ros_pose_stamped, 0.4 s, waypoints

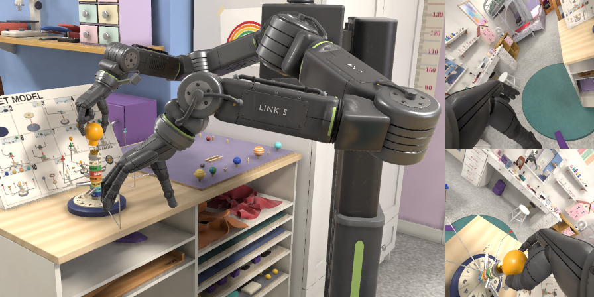R 552 4 207, 0 0 -100, 66 75 0, 29, tips 11 9 104, 12 64 105, 5 38 53, -8 36 47, -18 35 43. L 287 471 216, 0 0 -100, -99 -17 0, 81, tips 13 10 103, 18 -89 104, 3 -90 105, -11 -90 102, -24 -88 86. Base. Camera 57 1223 525, 13 -95 -27, -99 -14 2
right_pose: {position: {x: 0.5515, y: 0.0044, z: 0.2073}, orientation: {x: 0.355, y: 0.935, z: 0.001, w: 0.002}}
right_gripper: {position: 0.0287}
right_thumb: {thumb_x: 0.0115, thumb_y: 0.0094, thumb_z: 0.1041}
right_index: {index_x: 0.0123, index_y: 0.0636, index_z: 0.1050}
right_middle: {middle_x: 0.0050, middle_y: 0.0378, middle_z: 0.0531}
right_ring: {ring_x: -0.0081, ring_y: 0.0361, ring_z: 0.0469}
right_little: {little_x: -0.0182, little_y: 0.0348, little_z: 0.0432}
left_pose: {position: {x: 0.2869, y: 0.4712, z: 0.2162}, orientation: {x: -0.765, y: 0.643, z: 0.000, w: 0.002}}
left_gripper: {position: 0.0806}
left_thumb: {thumb_x: 0.0127, thumb_y: 0.0103, thumb_z: 0.1033}
left_index: {index_x: 0.0177, index_y: -0.0891, index_z: 0.1042}
left_middle: {middle_x: 0.0033, middle_y: -0.0896, middle_z: 0.1052}
left_ring: {ring_x: -0.0105, ring_y: -0.0901, ring_z: 0.1021}
left_little: {little_x: -0.0237, little_y: -0.0879, little_z: 0.0857}
base: {forward: 0.0000, left: 0.0000, turn_left: 0.000}

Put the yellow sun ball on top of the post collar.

right_pose: {position: {x: 0.5494, y: 0.0072, z: 0.2020}, orientation: {x: 0.355, y: 0.935, z: 0.001, w: 0.001}}
right_gripper: {position: 0.0132}
right_thumb: {thumb_x: 0.0124, thumb_y: 0.0254, thumb_z: 0.1022}
right_index: {index_x: 0.0147, index_y: 0.0484, index_z: 0.1024}
right_ring: {ring_x: -0.0082, ring_y: 0.0358, ring_z: 0.0470}
right_little: {little_x: -0.0180, little_y: 0.0348, little_z: 0.0433}
left_pose: {position: {x: 0.2870, y: 0.4713, z: 0.2161}, orientation: {x: -0.765, y: 0.643, z: 0.000, w: 0.002}}
